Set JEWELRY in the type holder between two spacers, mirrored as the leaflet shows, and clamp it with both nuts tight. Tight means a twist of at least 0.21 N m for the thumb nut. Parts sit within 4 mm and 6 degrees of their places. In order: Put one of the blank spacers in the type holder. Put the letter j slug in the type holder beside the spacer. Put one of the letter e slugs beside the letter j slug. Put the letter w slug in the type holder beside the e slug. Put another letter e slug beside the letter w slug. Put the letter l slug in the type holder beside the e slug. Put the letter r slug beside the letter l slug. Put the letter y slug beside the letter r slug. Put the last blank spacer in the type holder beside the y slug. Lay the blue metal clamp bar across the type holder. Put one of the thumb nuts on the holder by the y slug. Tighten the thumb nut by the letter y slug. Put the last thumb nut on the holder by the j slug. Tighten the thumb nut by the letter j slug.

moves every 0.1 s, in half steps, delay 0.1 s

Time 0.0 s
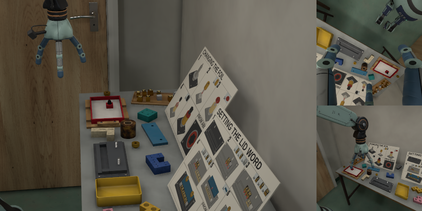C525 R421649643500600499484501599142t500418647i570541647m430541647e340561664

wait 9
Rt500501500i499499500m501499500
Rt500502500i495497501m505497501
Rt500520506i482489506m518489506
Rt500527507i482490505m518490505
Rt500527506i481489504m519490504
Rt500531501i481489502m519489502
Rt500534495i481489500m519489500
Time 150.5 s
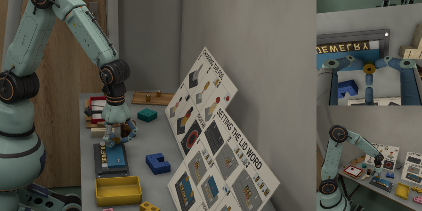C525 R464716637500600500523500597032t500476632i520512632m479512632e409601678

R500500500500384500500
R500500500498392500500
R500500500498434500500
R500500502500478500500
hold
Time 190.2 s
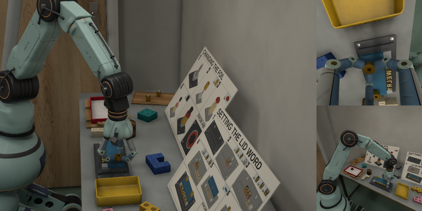C525 R467716610500600500412500548023t500480632i516511632m484509632e418608664

R500500502500394500500t500496500i503501500m498502500
R500500500500384500500
R500500498500384498500t500499500
R500500498500384498500
R500500500498384500500
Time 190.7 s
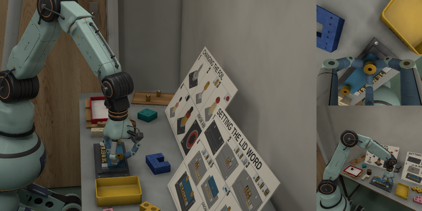C525 R468716610500600500414500449030t500476632i519513632m481511632e418608664

R500500500498382500500m499500500
R500500500500386500500i501500500
R500500500500384500500
R500500500500384500500m499500500
R500500500500384500500t500500501
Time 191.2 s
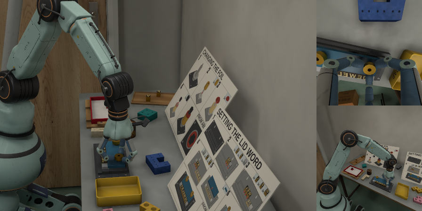C525 R468716610500600500508500400031t500476632i520512632m480511632e418608664

R500500500500384500500
R500500500500384500500
R500500500500384500500
R500500500500384500500
R500500500500382500500
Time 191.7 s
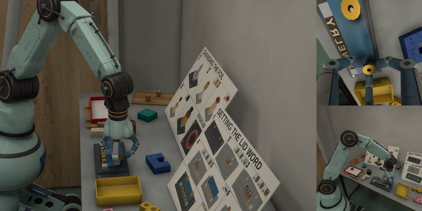C525 R468716610500600500593500462031t500476633i520512632m480511632e418608664

R500500500500384500500
R500500500500384500500
R500500498500386500500
R500500498500386498500
R500500500500384498500
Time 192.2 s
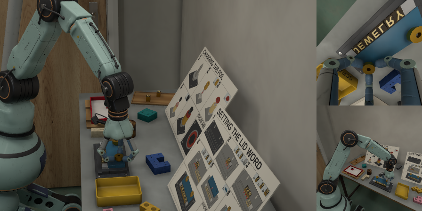C525 R468716610500600500567500574031t500476633i520512632m480511632e418608664

R500500500498382500500
R500500500498384500500
R500500500500386500500
R500500500500392500500
R500500500500434500500
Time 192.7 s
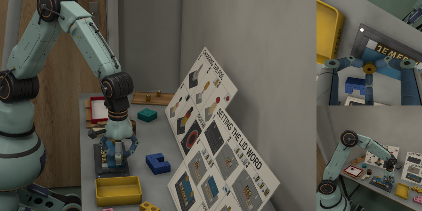C525 R468716610500600500465500594031t500476633i520512632m480511632e418608664

R500500500500478500500
hold
hold
R500500500500504500500t500505500i496497500m504498500
R500500500500514500500
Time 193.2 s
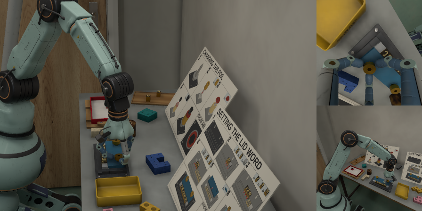C525 R468716610500600500456500590031t500477633i520512632m480511632e418608664

R500500500500546500500t500505500
R500500500500582500500t500499500i499499500m501500500
R500500502500602500500t500502498i495498497m504497498
R500500502500612500500t500506496i490495494m508495495
R500500500500618500500t500508495i488494492m510493493
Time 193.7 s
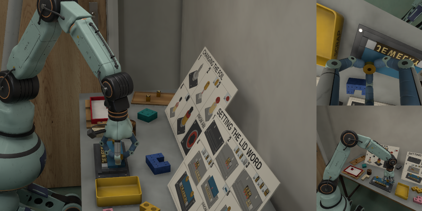C525 R467716610500600500521500598024t500480633i518510632m483510632e418608664

R500500500500616500500t500508495i489495493
R500500500502614500500
R500498500502614500500
R500498500500616502500
R500500500500618502500
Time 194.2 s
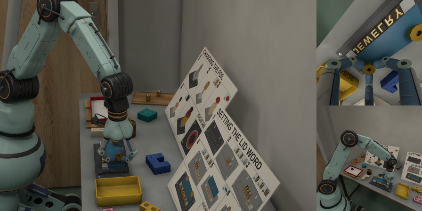C525 R467716610500600500599500514022t500481632i516509632m484509632e418608664

R500500500502616500500
R500498500502616500500
R500498500500616500500
R500500500500616500500
R500500500500616500500
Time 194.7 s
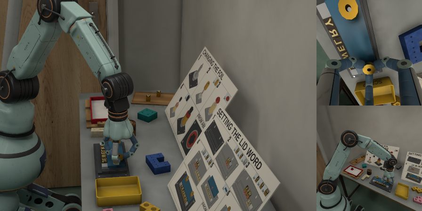C525 R467716609500600500565500424022t500481632i516509632m484509632e418608664

R500498500500616500500
R500498502500616500500
R502500502502616500500
R502500500502618500500
R500498500500614500500
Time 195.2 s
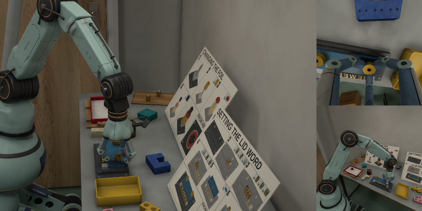C525 R467717610500600500460500408022t500481632i516510632m484509631e418608664

R500498500500616502500
R502500500500618502500
R502498500500616500500
R500498500500614500500i491495494m509493493
R500500500500616500500
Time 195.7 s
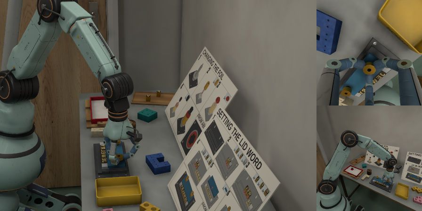C525 R467717609500600500400500495022t500481632i516510632m484509632e418608664

R502498500500608500500
R502498500500568500500
R502498500500524500500
hold
hold
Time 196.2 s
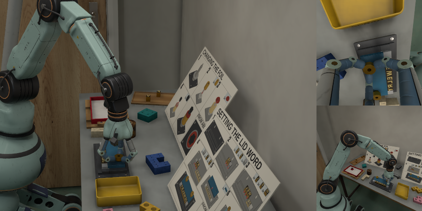C525 R467717610500600500417500555022t500481632i516510632m484509631e418608664

R500498500500496500500t500503498i495497497m505496497
R500498500500486500500t500499500i499500500m501500500
R502498500500452500500t500498500i502501500m498501500
R502500500500418500500t500497500i503501500m497502500
R500500500500398500500
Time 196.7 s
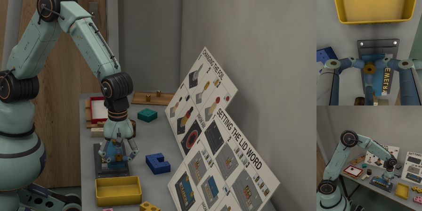C525 R468716610500600500403500523027t500479632i518512632m481510632e418608664

R500500500500388500500
R500500500500384500500t500499500
R500500500500384500500
R500500500500386498500i501501500
R500502500500386498500t500499501m499501501
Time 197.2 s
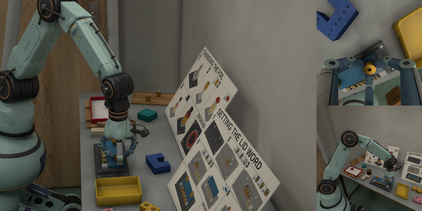C525 R468716610500600500435500424030t500477632i520512632m480511632e418608664

R498500500498384500500
R500500500498382500500
R500500500500384500500
R500500500500384500500
R500500500500384500500
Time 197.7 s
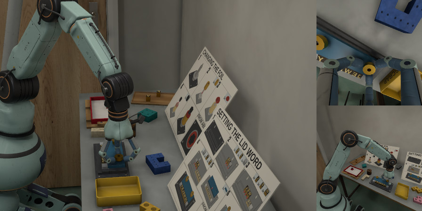C525 R468716610500600500539500408032t500476633i520512632m479512633e418608664

R500500500500386500500
R500500500500386500500
R500500500500384500500
R500500500500382500500
R500500500500384500500
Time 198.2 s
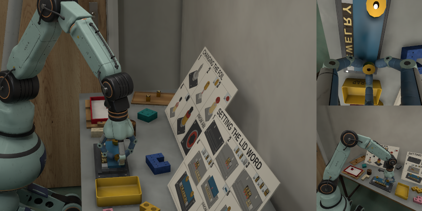C525 R468716610500600500600500494032t500476633i520512632m479512633e418608664

R500500500500384500500
R500500500500384500500
R500500500500384500500
R500500500500386498500
R500500500500384498500
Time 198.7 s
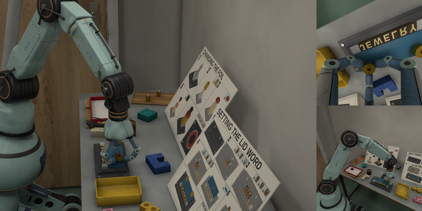C525 R468716610500600500550500586032t500476633i520512632m479512633e418608664

R500500500498382500500
R500500500498382500500
R500500500500392500500
R500500500500432500500
hold
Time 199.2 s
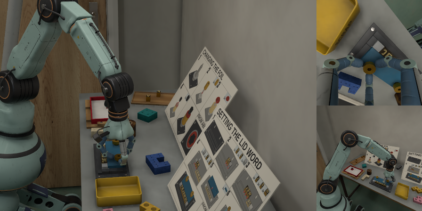C525 R468716610500600500458500591032t500476633i520512632m479512633e418608664

hold
hold
R500500500500504500500t500505500i496497501m504498500
R500500500500512500500
R500500500500546500500t500505500m505497500
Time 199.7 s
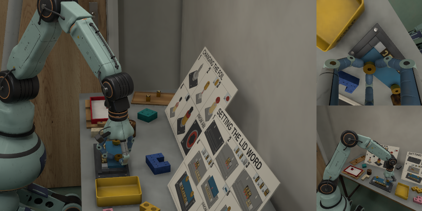C525 R468716610500600500461500592026t500479633i518511633m482511633e418608664

R500500500500582500500t500499500i500500499m505497500
R500502500500604500500t500501498i496498497m502498498
R498502500500612500500t500504497i491496495m506496495
R498500500502614500500t500508495i487494492m510494492
R500500500502616500500t500509495i488493492m511494492
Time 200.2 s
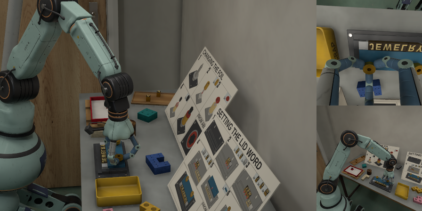C525 R467717610500600500553500585023t500480632i517510632m483509632e418608664

R500500500500616500500i489493493m511494493
R500498500500618500500t500507496
R500498500502618500500
R500498500502616500500
R500498500500616502500
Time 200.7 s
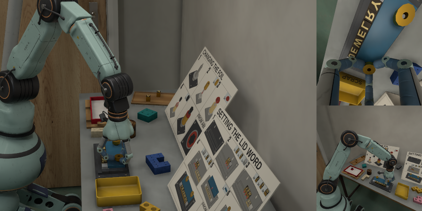C525 R467717609500600500600500490022t500481632i517509632m484509632e418608664

R500498500500614502500
R500500500500616500500
R500500500500616500500
R500498502500618500500
R500498502500616500500
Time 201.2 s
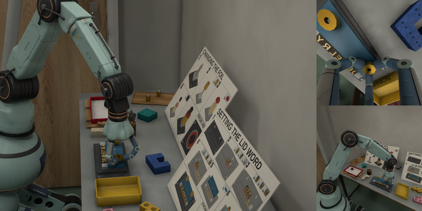C525 R467717609500600500536500407022t500481632i517509632m484509632e418608664

R500500500500618500500
R502500500500618500500
R502498500500616500500
R500498500500616500500
R502498500500614500500
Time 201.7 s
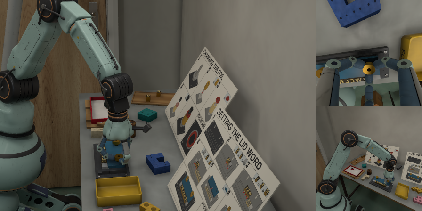C525 R467717609500600500433500426022t500481632i517509632m484509632e418608664

R502498500500616500500
R502500500500616500500
R502500500500616500500
R502498500502616500500
R500498500502610500500
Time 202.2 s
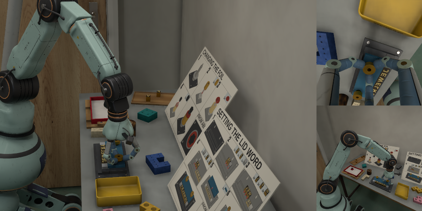C525 R467717610500600500407500537022t500481632i517509632m484509632e418608664

R500500500500568502500
R502498500500524502500
R502498500500504500500t500506497i492494495m509495494
Rt500505497i493495496m508495495
Rt500504498i494496497m506496496
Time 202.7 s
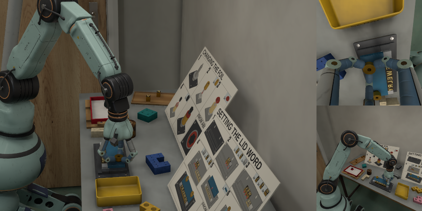C525 R467717610500600500417500555022t500481632i517509632m484509632e418608664

R500500498500496500500t500502499i497498499m502499499
R500500498500486500500t500499500i500501500m499500500
R500500500500452500500t500497500i502501500m498501500
R500500500500418500500t500496500i503501500m498502500
R500500500500398500500i502500499
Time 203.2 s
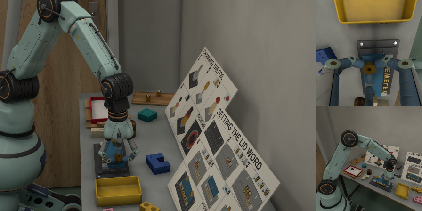C525 R468717609500600500401500513029t500477632i519511633m481511633e418608664

R500500500500388500500t500499500
R500500500500384498500i501500500
R500500500500384498500i501501500m499500500
R500500500500386500500
R500500500500386500500
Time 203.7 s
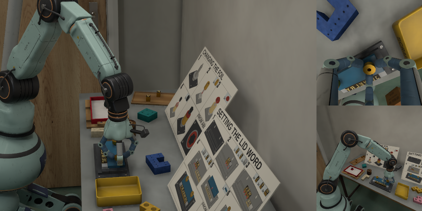C525 R468717610500600500435500424031t500477632i520512632m480511633e418608664

R500500500500382500500
R500500500500382498500t500499500m500501500
R500500500500386498500
R498500500498384500500
R500500500498384500500
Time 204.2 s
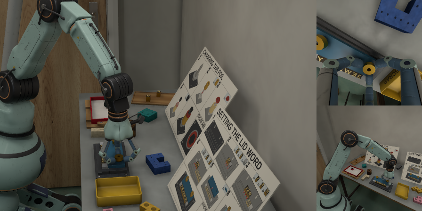C525 R467717609500600500539500408032t500476632i521512632m480512633e418608664

R500500500500384500500
R500500500500384500500
R500500500500384500500
R500500500500386500500
R500500500500384500500
